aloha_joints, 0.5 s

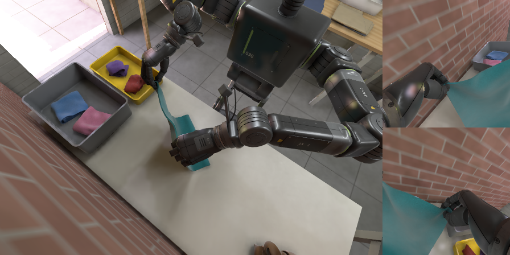R joints 130 57 -111 133 59 -81 109, 446 -215 380, 34 15 -93, 86 -45 24, 0, tips 15 50 120, 28 54 125, 4 56 125, -12 50 121, -28 52 109. L joints 106 29 -94 88 87 -42 41, 568 -13 381, 7 -37 -93, -86 45 -24, 0, tips 15 -48 121, 16 -58 126, 3 -52 124, -12 -49 122, -28 -51 109. Torso joints 351. Base. Camera 713 95 892, -38 -21 -90, -60 79 7
[1.845, 0.514, -1.644, 1.536, 1.515, -0.734, 0.722, 0.00, 0.015, -0.048, 0.121, 0.016, -0.058, 0.126, 0.003, -0.052, 0.124, -0.012, -0.049, 0.122, -0.028, -0.051, 0.109, 2.263, 1.003, -1.944, 2.324, 1.036, -1.407, 1.905, 0.00, 0.015, 0.050, 0.120, 0.028, 0.054, 0.125, 0.004, 0.056, 0.125, -0.012, 0.050, 0.121, -0.028, 0.052, 0.109, 0.351, 0.000, 0.000, 0.000]

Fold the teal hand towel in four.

[1.730, 0.383, -1.667, 1.332, 1.491, -0.629, 0.632, 0.00, 0.019, -0.072, 0.107, 0.020, -0.036, 0.117, 0.004, -0.045, 0.120, -0.012, -0.049, 0.122, -0.028, -0.051, 0.109, 2.139, 1.034, -2.051, 2.221, 0.833, -1.253, 1.897, 0.00, 0.020, 0.072, 0.107, 0.020, 0.038, 0.117, 0.004, 0.047, 0.121, -0.012, 0.050, 0.121, -0.027, 0.053, 0.109, 0.351, 0.000, 0.000, 0.000]
